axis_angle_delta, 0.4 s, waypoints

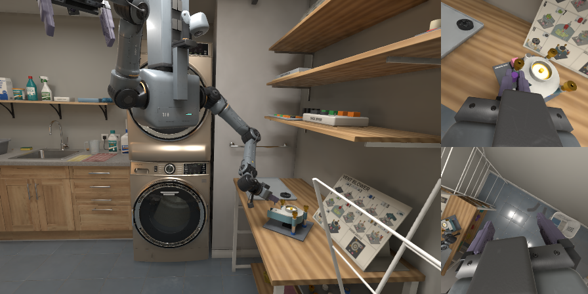R 508 -500 1645, 43 0 -90, 0 -100 0, 94. L 446 359 1024, 30 80 -53, 94 -34 2, 14. Base. Camera 1054 -633 1515, -71 68 -19, 69 72 3

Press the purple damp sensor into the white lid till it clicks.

right position: 0.0 0.0 0.0; rotation: 0.90 0.01 0.44 0.1
left position: 3.1 -4.4 0.2; rotation: 0.97 -0.25 0.04 11.4; gripper: 0.0
base: 0.0 0.0 0.0
